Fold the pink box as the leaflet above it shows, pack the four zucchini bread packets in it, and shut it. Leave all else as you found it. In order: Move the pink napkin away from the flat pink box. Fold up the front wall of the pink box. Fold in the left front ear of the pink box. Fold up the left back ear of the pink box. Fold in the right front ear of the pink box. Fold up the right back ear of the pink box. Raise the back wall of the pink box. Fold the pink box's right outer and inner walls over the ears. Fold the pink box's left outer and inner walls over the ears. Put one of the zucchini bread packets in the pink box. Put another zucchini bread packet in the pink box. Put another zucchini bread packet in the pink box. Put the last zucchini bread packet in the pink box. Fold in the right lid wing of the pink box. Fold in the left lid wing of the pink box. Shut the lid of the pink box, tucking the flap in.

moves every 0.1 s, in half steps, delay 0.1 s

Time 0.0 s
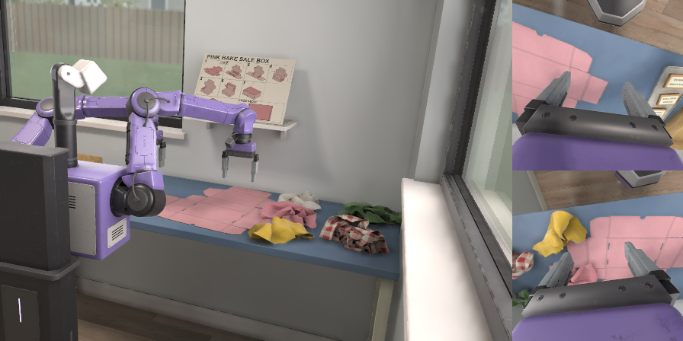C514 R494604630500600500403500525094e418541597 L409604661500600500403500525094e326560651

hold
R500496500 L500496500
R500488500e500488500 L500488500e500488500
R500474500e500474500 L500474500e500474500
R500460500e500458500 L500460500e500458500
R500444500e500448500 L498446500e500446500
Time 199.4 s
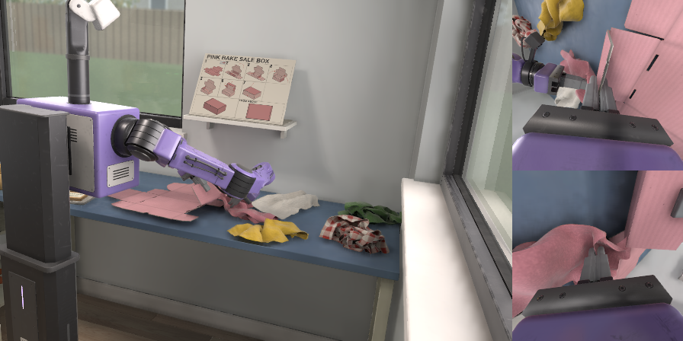C514 R488646680447574542426436519002e493591578 L464630670562576481430564532006e347577688

hold
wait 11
R503504495 L498492508505496503500
R502502492 L500490508508496508500
R498498491499502498500 L501488506511498515500
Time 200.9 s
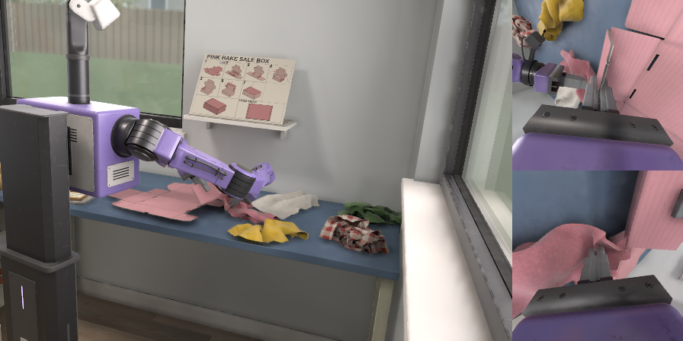C514 R488646680447574542426436519002e493591577 L464630670561577481430564532006e348577688

R497494489 L502486507514498520500e531468493
R497492489 L503484505515498524500e538464489
R494490490499502498500 L503482505516498527500e545464484
R494490490 L503482503518498527500
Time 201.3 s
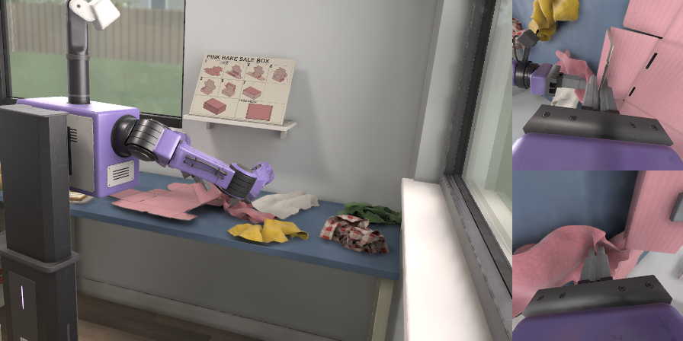C514 R487645679448574542426436520002e494590575 L465629670553583484424555536006e353573686

R492490490 L503484505518498527500
R493492486 L503486503518498529500
R493494486498500500500 L503486505518498529500
R494496484 L503488505518498529500
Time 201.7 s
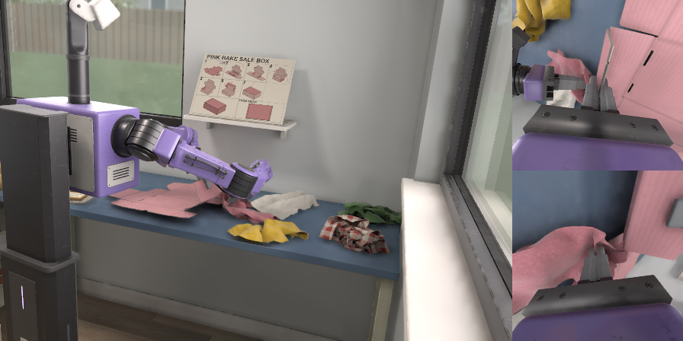C514 R486643678449574543425437521002e495589573 L465627670540591490418541540006e361567682

R494496484 L503488505518498529500
R492496484 L503488505518498527500
R492496482 L501490506519496525500
R492496482 L500490508516496520500
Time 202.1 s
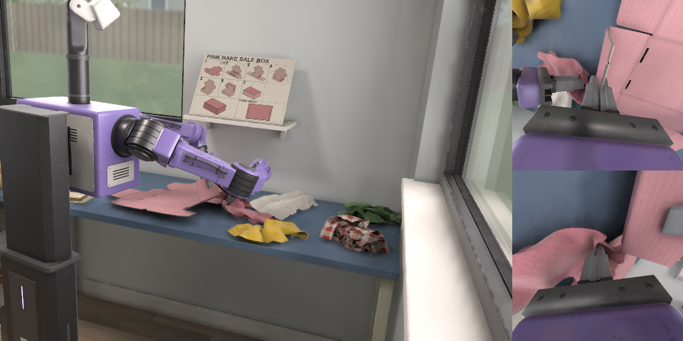C514 R485642676449574543426436521002e496588571 L466626669527596496413526543006e369563677

R492496482
R494496482
R496498485
hold
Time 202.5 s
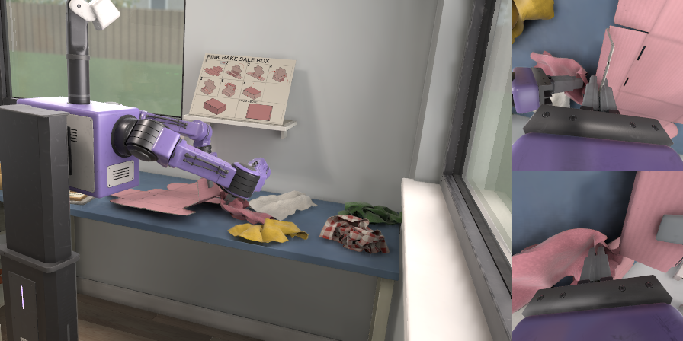C514 R483640674449574543426436521002e496587569 L466625669521598499412519544006e371562674

hold
hold
hold
hold
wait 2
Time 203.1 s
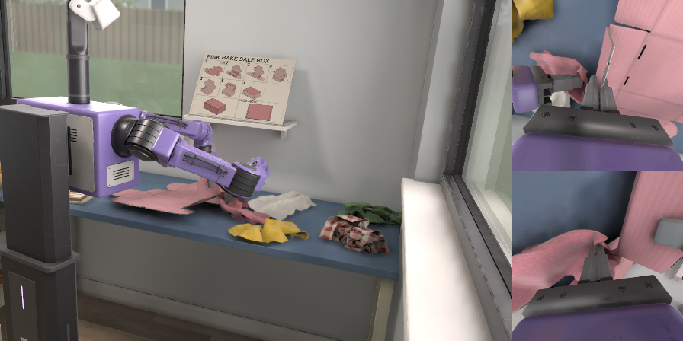C514 R483640674449574543426436521002e496587568 L466625669520598499412519544006e371562674

R501502494
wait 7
R502502492
R504504491
R507504489
R509506488
R510506486
R512506484
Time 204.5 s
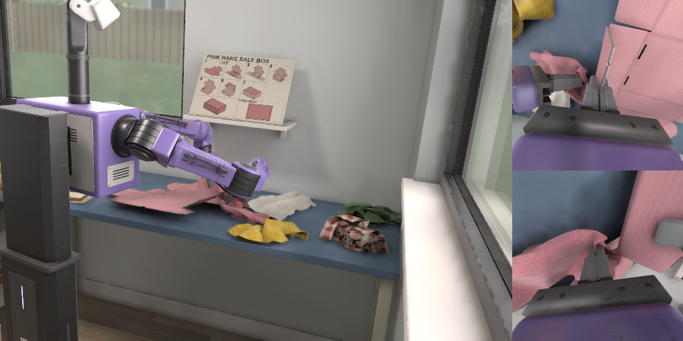C514 R483640673449574543426436521002e496587568 L466625669520598499412519544006e371562674

R512506484
R512506484 L497498512
R512506484
R512506484
